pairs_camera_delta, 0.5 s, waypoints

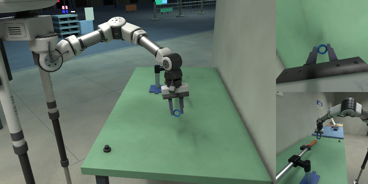R 172 86 1039, 14 94 32, -99 14 5, 32. Base. Camera 578, -4 -92 -38

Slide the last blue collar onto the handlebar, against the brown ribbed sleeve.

position x=-31 y=-66 z=+101 rotation rx=+40.5 ry=+4.0 rz=+15.2 grip=-32 | base forward=+0 left=+0 turn_left=+0.0
